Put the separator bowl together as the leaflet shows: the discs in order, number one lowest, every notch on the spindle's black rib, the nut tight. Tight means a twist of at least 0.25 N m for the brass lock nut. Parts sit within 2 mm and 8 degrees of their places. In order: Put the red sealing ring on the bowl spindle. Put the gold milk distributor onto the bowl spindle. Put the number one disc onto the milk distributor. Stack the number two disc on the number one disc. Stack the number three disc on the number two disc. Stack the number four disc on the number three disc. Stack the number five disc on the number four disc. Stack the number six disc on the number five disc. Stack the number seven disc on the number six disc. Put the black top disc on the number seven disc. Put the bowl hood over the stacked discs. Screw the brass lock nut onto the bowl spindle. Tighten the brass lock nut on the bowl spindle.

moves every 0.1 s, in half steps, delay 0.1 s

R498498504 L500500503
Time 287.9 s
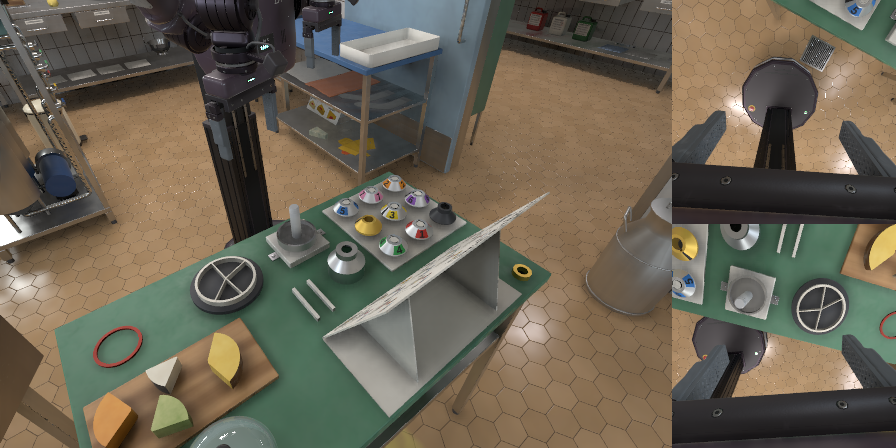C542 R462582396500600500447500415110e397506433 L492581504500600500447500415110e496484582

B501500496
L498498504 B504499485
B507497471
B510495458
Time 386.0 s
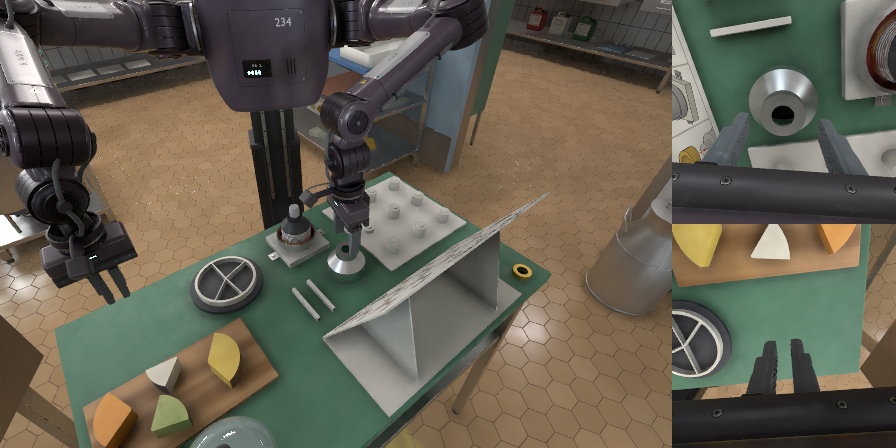C542 R408627345500600499420499441013e368537402 L506643394500600499459501591065e553540433

hold
hold
hold
L499504496
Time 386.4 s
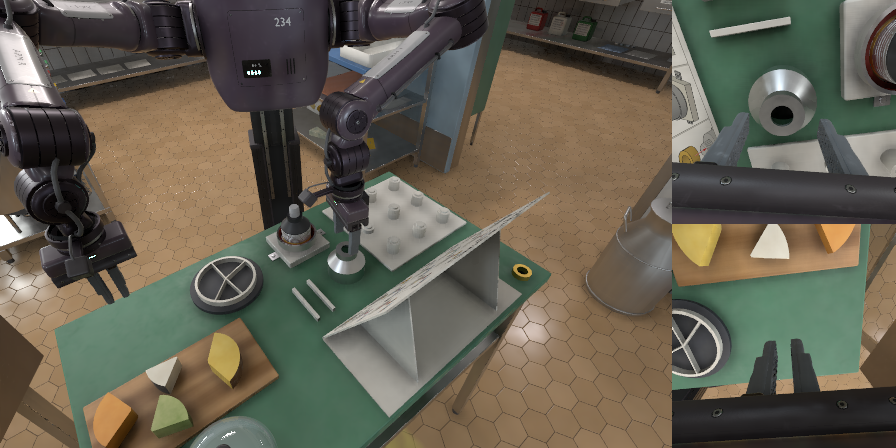C542 R407627345500600499420499441013e368537402 L506643395500600499459501591065e553540433

hold
hold
L498504494
L498506491
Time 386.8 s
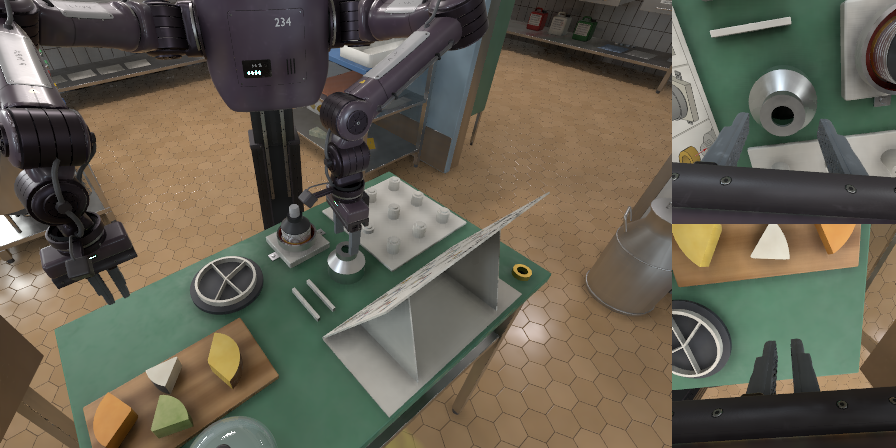C542 R407627345500600499420499441013e368537401 L506643394500600499459501591065e553540433

L498506491
hold
L499504496
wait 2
L500512497
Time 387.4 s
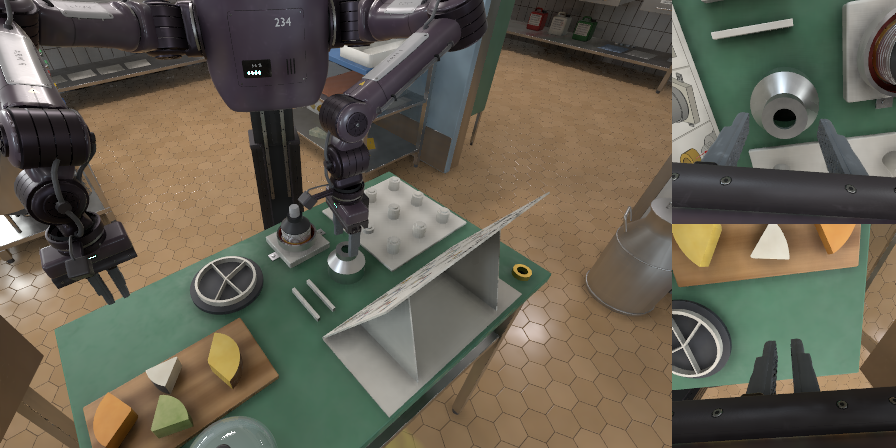C542 R407627345500600499420499441013e368537401 L506644394500600499459501591065e553540432

L503528500503500500500
L504536499
L500536497
L498526497
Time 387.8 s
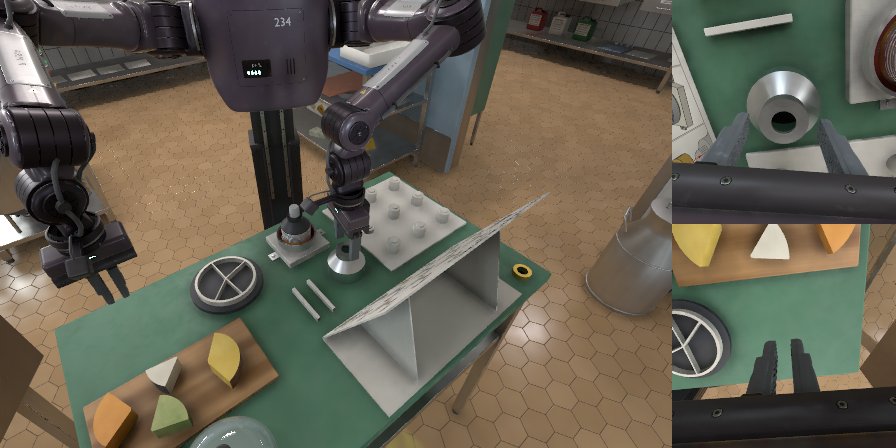C542 R407627345500600499420499441013e368537401 L507648394500600500459500591065e553543432

hold
L499504496
L499502496500500500471
hold
hold
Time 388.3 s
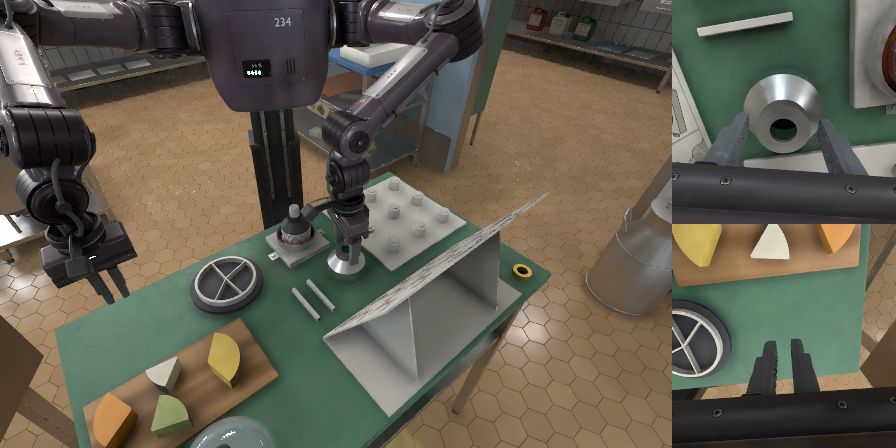C542 R407627345500600499420499441013e368537401 L506651394500600500459500591065e553545431

hold
hold
hold
hold
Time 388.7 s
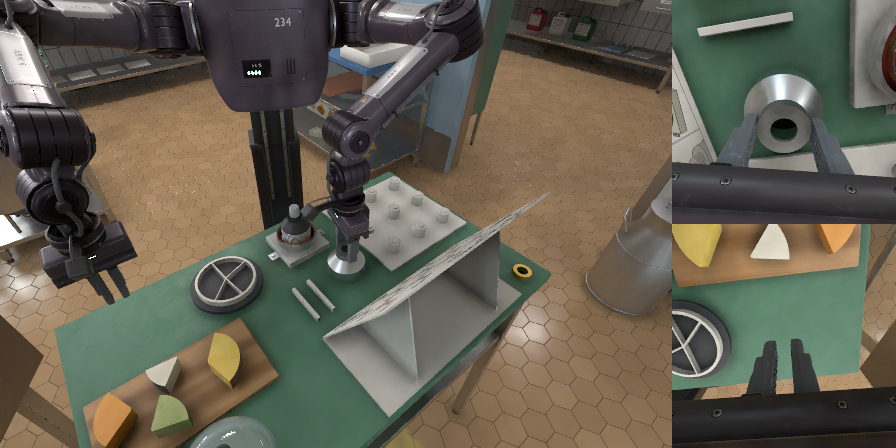C542 R407627344500600499420499441013e368537401 L506651394500600500459500591049e553545431

hold
L500482497
L499458498e525464526
L493428498
L484408505
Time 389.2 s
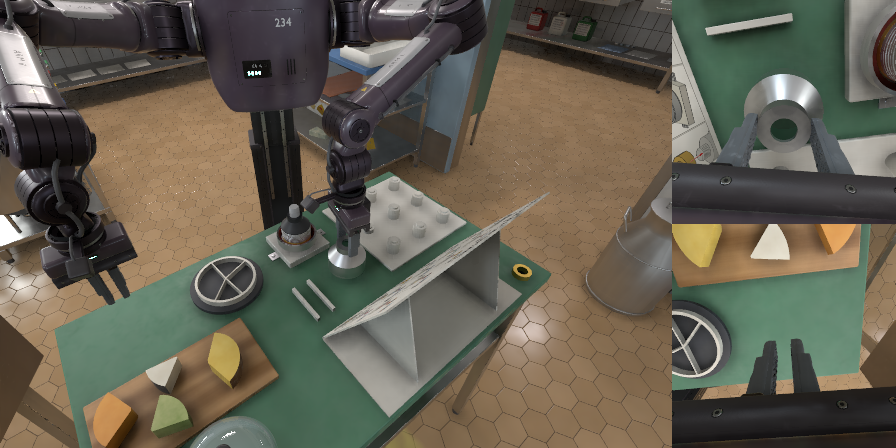C542 R408627344500600499420499441013e368537401 L506644395500600500459500591049e553541432

L466398518
L449398532
L435408540e498430530
L427422546e485428527
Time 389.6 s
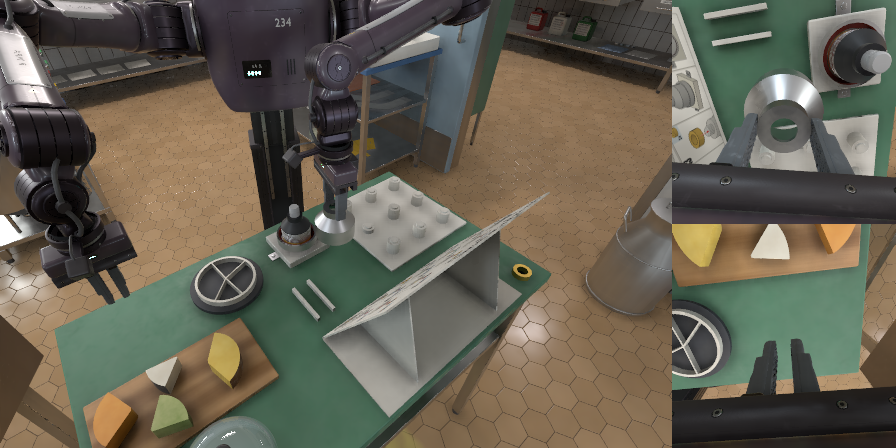C542 R407627345500600499420499441013e368537402 L496619402500600500459500591049e551526436

L414450556e483454513
L409480559e476480498
L428508545
L454524525
